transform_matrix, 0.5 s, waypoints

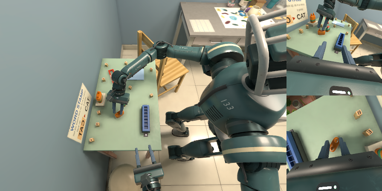R 567 -5 56, 9 50 -86, 99 -15 2, 30. L 415 201 128, 24 -93 -28, -97 -25 1, 49. Base. Camera 429 281 744, 0 -50 -86, -100 -4 3
right matrix: 0.121 0.988 0.092 0.567 0.855 -0.150 0.496 -0.005 0.504 0.019 -0.863 0.056; gripper: 0.030
left matrix: 0.080 -0.967 0.242 0.415 -0.269 -0.255 -0.929 0.201 0.960 0.009 -0.281 0.128; gripper: 0.049
base: 0.000 0.000 0.000

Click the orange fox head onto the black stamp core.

right matrix: 0.533 0.741 0.408 0.543 0.599 -0.671 0.436 -0.026 0.597 0.012 -0.802 0.061; gripper: 0.045
